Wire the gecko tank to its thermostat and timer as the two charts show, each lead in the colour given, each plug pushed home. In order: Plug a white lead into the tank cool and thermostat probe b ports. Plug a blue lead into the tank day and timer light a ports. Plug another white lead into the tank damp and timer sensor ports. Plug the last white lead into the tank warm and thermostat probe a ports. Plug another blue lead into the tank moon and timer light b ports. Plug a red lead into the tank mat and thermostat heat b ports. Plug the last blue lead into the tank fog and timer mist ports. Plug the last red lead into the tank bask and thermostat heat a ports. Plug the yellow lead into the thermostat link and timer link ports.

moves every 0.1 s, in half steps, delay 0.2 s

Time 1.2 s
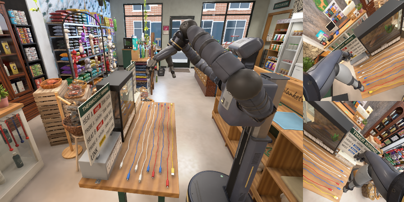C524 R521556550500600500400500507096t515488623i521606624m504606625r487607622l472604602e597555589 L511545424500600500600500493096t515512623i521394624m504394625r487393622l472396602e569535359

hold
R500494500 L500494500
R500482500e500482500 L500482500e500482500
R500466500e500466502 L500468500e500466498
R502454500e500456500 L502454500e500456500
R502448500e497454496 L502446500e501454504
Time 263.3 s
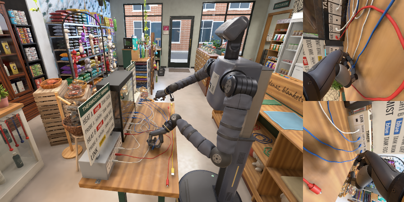C524 R518644575496578562400499494010t517529607i518565607m506543574r490540566l478539560e608592594 L502659431479578441594500466000t517464606i519441607m506456571r490460563l479460556e581633386

L489458542500510500500t501489494i502511494m500500497r500500497l500500498
L482462554500520500500t501492495i502509496m500500497l500499498
L480472557498528500500m500500497r500499497l500499498
L480480555498534500500m500500497l500499498
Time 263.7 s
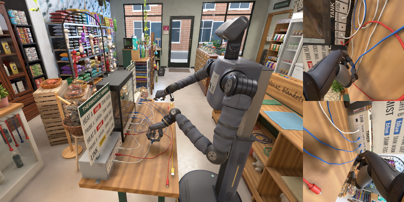C524 R518644575496578562400499494010t517529607i518565607m506543574r490540566l478539560e608592594 L500650439474578443591500459000t518464606i518441607m506456567r491460559l479460554e576633391

L482486550500536500500
L481488546502538500500t501489494i501510494m500499498r499499498l500499498e469488489
L481490546500538500500t501487493i501512493e468486487
L481490546500536500500t501485492i502514492m500499499r499499499e471486491
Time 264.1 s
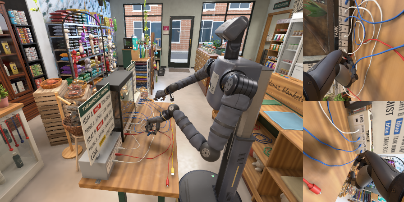C524 R518645575496579562400499494010t517529607i518565607m506543574r490540566l478539560e608592594 L495647451460578451577499436001t518465606i519442607m506456564r490459557l478459552e569631392

L481490546502536500500t502483490i504515491r500498499e471484491
L481492544502536502500t502481488i504517489
L479492545500536502500t503481487i504518488
L479492545500538500500t502479487i504519488
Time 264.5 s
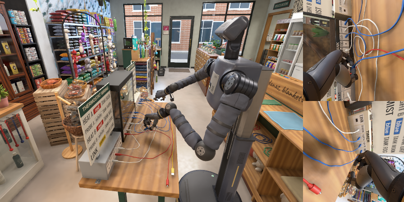C524 R518644575496578562400499494010t517529607i518565607m506543574r490540566l478539560e608592594 L490645462448577464556499417001t518464606i518442608m507455563r490457556l478458551e562628390

L477492547502538500500
L473490547502536500500
L471490546500536500500
L471492546500536500500t503480486i504519486
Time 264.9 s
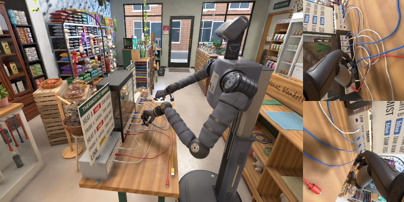C524 R518644575496578562400499494010t517529607i518565607m506543574r490540566l478539560e608592594 L485643472440577478534499406001t517464607i519442608m507455563r490457556l478458550e556624390

L467494546502536500500
L467494548502536500500
L468492542502532500500
L474494533502526500500
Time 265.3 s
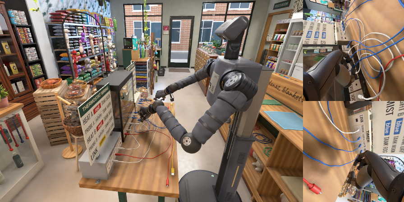C524 R518644575496578562400499494010t517529607i518565607m506543574r490540566l478539560e608592594 L478641483436577494507499400000t517464607i518442609m507455563r490457556l478458550e546617392

L480496520502518500500
L489498511500510500500
L495498507500506500500t504484490i504516489m500500499
Lt503488493i502512492m500499498r500500499
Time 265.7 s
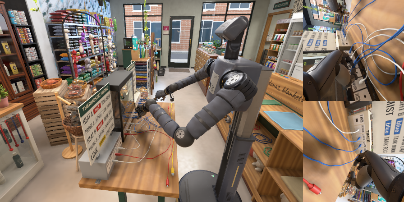C524 R518645575496579562400499494010t517529607i518565607m506543574r490540566l478539560e608592594 L473640489436577506490499400000t517464607i518442609m507455563r490457556l478458550e538611394

Lt502491495i502510494m500499499
hold
Lm500500501
hold
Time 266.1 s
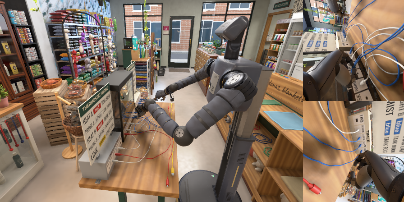C524 R518644575496578562400499494010t517529607i518565607m506543574r490540566l478539560e608592594 L472640490436577507488499401001t518464607i518442608m507454562r490457555l478458550e537610395

hold
hold
L502498500
L504498498
L504498498
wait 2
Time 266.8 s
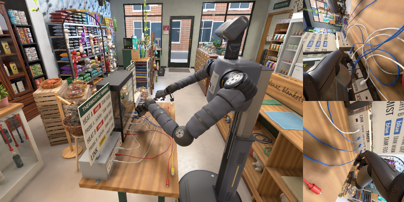C524 R518644575496579562400499494010t517529607i518565607m506543574r490540566l478539560e608592594 L473640490436577507488499401001t518464607i518442608m506454562r490457555l478458550e537610395

hold
L498506500498502498500
L496514500494504497500
L492520501492504497500
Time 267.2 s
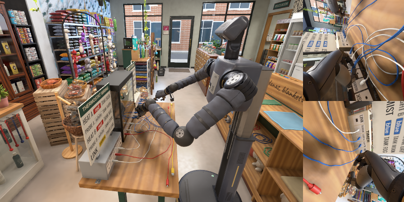C524 R518644575496578562400499494010t517529607i518565607m506543574r490540566l478539560e608592594 L473640490437577507488499401001t518464607i518442608m506454562r490457555l478458550e537610394

L488526501492504497500
L486524502494504497500
L486520502496504498500
L486516502496504498500
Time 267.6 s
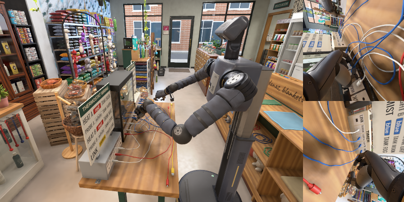C524 R518644575496578562400499494010t517529607i518565607m506543574r490540566l478539560e608592594 L471646490439579504485493401001t518465607i518442608m506454562r490457555l478458550e535608398

L488510501
hold
hold
hold
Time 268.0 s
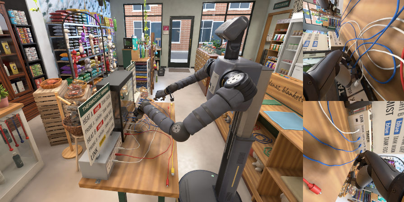C524 R518644575496578562400499494010t517529607i518565607m506543574r490540566l478539560e608592594 L468648490440580504483492402001t518465607i518442608m506454562r490457555l478458550e534607399

L498500498
L496500500
L494498501
L492500501
L494500501
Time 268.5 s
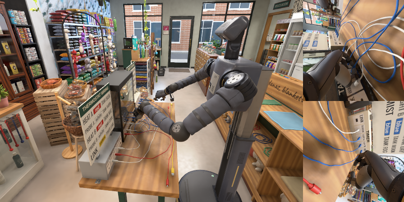C524 R518644575496578562400499494010t517529607i518565607m506543574r490540566l478539560e608592594 L468648490440580504483492402001t518465607i518442608m506454562r490457555l478458550e534607400

hold
Lt500489494i502510494r500500501
Lt500490494
Lt500488493i502511493m500501500
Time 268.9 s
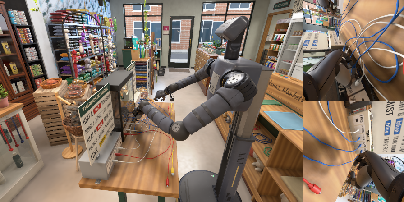C524 R518644575496578562400499494010t517529607i518565607m506543574r490540566l478539560e608592594 L467648490440580504483492402001t519465607i518442608m506454562r490457555l478458550e533607400

L496500498500500502500t501485491i503514491
L494500499500500504500t501486492i503513492
L490502499501500506500t501485491i503514491
L486502498501500508500t501483490i504516490
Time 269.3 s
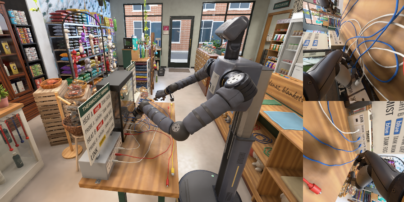C524 R518644575496578562400499494010t517529607i518565607m506543574r490540566l478539560e608592594 L467648490439579504483492402001t519465607i518442608m507455562r490457556l478458550e533607400

Lt501481488i504517488
Lt500479486i504519487
Lt501478485i505520486
hold
